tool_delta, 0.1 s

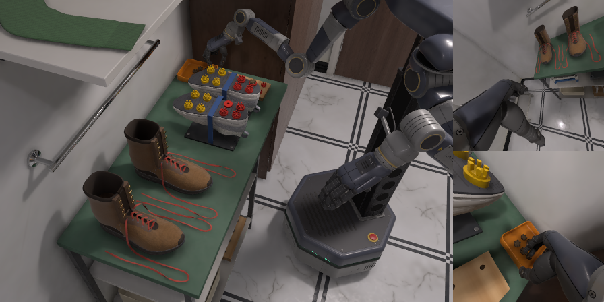R -33 1073 1424, -1 100 0, -100 -1 -3, 30, tips 15 24 125, 24 69 125, 6 70 125, -10 40 66, -22 40 58. L 298 810 568, 0 100 0, 97 0 23, 96, tips 15 12 123, 21 -106 124, 4 -106 125, -13 -107 122, -28 -104 102. Base. Camera 1144, 1 76 65, 100 -1 0

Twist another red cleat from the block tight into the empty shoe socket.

R536453501501501482501t500500500i500501500m500500500r500500500l501500501 L499500500500500500500 B500500500
